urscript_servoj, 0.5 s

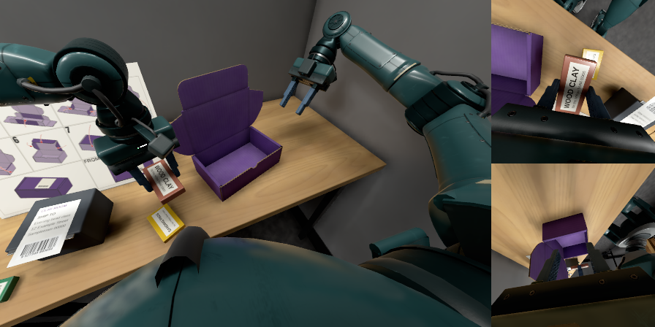R joints 86 49 -69 65 121 -108 -86, 498 -279 157, -26 58 -77, -92 -39 2, 50. L joints 113 33 -99 117 -71 84 -74, 362 90 119, -1 0 -100, -41 91 0, 50. Torso joints 323. Base. Head -16 48. Camera 105 -22 400, 65 -19 -74, -28 -96 0
servoj([1.5089, 0.8596, -1.2087, 1.1383, 2.1200, -1.8893, -1.5036]) # right
rq_move(139) # right
servoj([1.9695, 0.5845, -1.7360, 2.0483, -1.2417, 1.4722, -1.2981]) # left
rq_move(140) # left
set_torso([0.323])
set_base([0.000, 0.000, 0.0000])
set_head([-0.2856, 0.8305])

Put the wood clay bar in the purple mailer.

servoj([1.5100, 0.8594, -1.2082, 1.1375, 2.1209, -1.8904, -1.5030]) # right
servoj([1.9105, 0.1862, -1.7300, 1.6232, -1.2421, 1.4588, -1.3246]) # left
rq_move(146) # left
set_base([0.000, 0.000, 0.0007])
